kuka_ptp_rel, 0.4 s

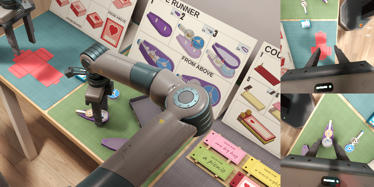R joints 105 18 -102 107 -78 79 -27, 530 -10 22, 0 0 -100, 92 40 0, 59. L joints 103 54 -75 112 107 -110 -25, 518 302 173, 0 0 -100, -100 -3 0, 60. Torso joints 527. Base. Camera -16 -537 999, 54 37 -76, 58 -81 2

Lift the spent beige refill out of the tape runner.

R: PTP_REL {A1 0.26, A2 -0.15, A3 0.16, A4 -0.25, A5 0.45, A6 0.35, A7 -0.16}
R: GRIP(39.1)
L: PTP_REL {A1 7.95, A2 -9.20, A3 -11.78, A4 -12.06, A5 0.85, A6 5.57, A7 -4.32}
